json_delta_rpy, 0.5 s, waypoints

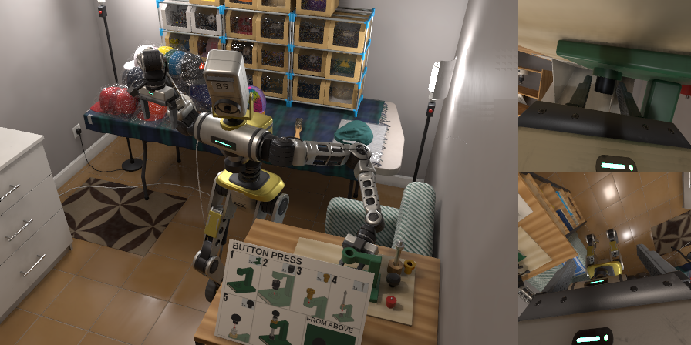R 328 -92 455, 0 0 -100, 0 -100 0, 110. L 266 597 54, 90 -6 -43, 7 100 0, 46. Base. Camera 1332 927 1221, -69 -43 -58, -53 85 0

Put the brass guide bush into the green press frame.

{"right": {"position": {"x": -0.1, "y": -0.7, "z": -0.3}}, "left": {"position": {"x": -51.9, "y": 3.9, "z": 58.7}, "rotation": {"roll": 0.1, "pitch": 0.2, "yaw": 0.0}, "grip": 0.47}, "base": {"forward": -0.1, "left": 0.0, "turn_left": 0.0}}
